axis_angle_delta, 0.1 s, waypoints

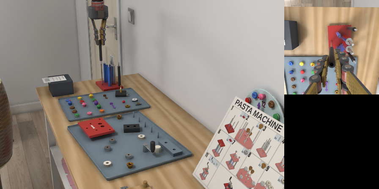R 754 172 257, 0 0 -100, 98 -19 0, 13. Base. Camera -209 -1566 745, 54 76 -37, 81 -58 -1

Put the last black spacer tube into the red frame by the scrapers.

position: 0.0 0.0 -0.8; rotation: -0.31 0.10 0.95 0.3; gripper: 0.9
base: 0.0 0.0 0.0
